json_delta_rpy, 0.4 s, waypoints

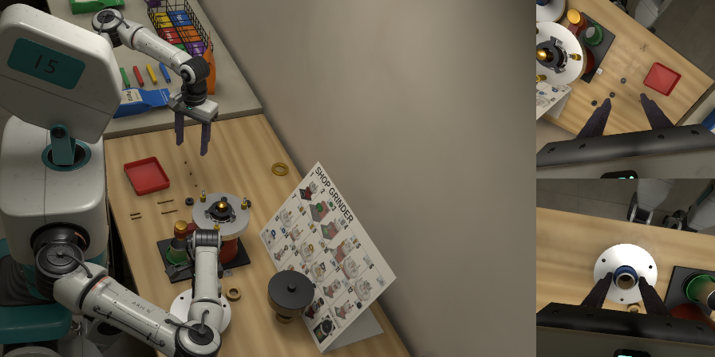R 358 -140 57, 0 1 -100, -17 98 1, 62. L 385 288 227, 0 0 -100, -78 62 0, 68. Base. Camera 171 -1042 1434, 23 68 -70, 97 -21 12

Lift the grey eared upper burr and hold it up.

{"right": {"position": {"x": -0.2, "y": 0.6, "z": 9.9}, "rotation": {"roll": -0.1, "pitch": -0.1, "yaw": -0.1}}, "left": {"position": {"x": 0.6, "y": 0.1, "z": 0.4}, "rotation": {"roll": 0.0, "pitch": 0.4, "yaw": 0.3}}, "base": {"forward": 0.2, "left": 0.0, "turn_left": 0.0}}
